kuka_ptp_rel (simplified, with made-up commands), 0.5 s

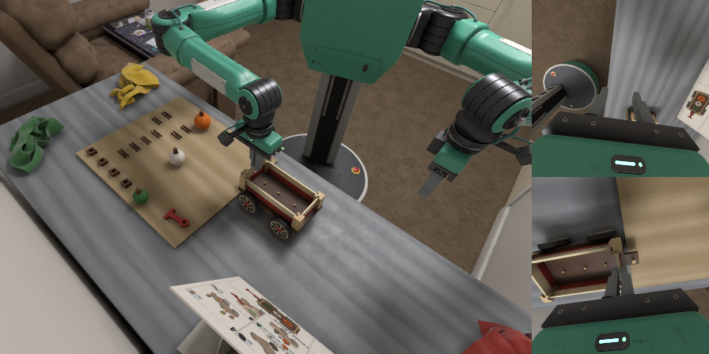R joints 89 32 -86 94 -91 93 -97, 616 -123 113, 0 1 -100, -36 -93 0, 4. L joints 96 46 -80 93 96 -103 -63, 620 265 230, 1 -2 -100, 93 -37 1, 46. Torso joints 551. Camera 1125 46 724, -61 -17 -78, -34 94 6

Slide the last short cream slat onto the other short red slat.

R: PTP_REL {A1 -0.81, A2 0.02, A3 -0.40, A4 0.06, A5 -0.76, A6 -0.77, A7 0.02}
R: GRIP(0.0)
L: PTP_REL {A1 -0.01, A2 0.05, A3 0.01, A4 0.06, A5 0.00, A6 0.01, A7 0.01}
